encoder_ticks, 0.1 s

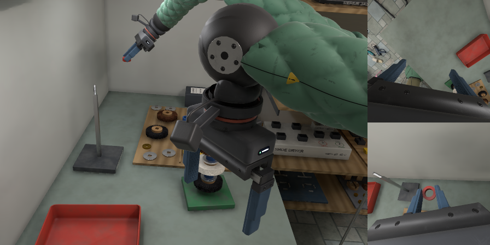R joints 125 30 101 91 -73 -69 72, 459 -1049 356, 65 -29 -71, -41 -91 0, 31. L joints 106 12 -89 78 104 -97 67, 825 -124 475, 0 0 -100, 0 -100 0, 110. Torso joints 716. Base. Camera 1091 112 777, -56 -68 -48, -79 61 6
3468,2390,3195,3089,1218,1259,2869,31,3255,2189,1038,2937,3234,939,2809,110,716,0,0,2048

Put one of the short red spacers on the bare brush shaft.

3492,2354,3198,3106,1175,1206,2825,0,3255,2189,1038,2937,3233,939,2810,110,716,0,0,2048
